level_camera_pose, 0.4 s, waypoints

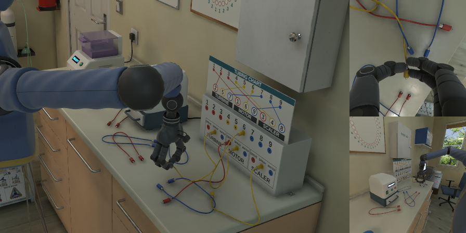R 27 942 1532, 0 100 1, -70 0 -71, 0, tips 0 -14 159, 15 5 160, -15 12 160. Base. Camera 1909, 2 44 90, 100 -5 0
R507736633500600501430500429000t500500500i500500500m500500500 B500500500

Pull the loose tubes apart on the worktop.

R507734633500600500430500429000t500508496i500494497m500493497
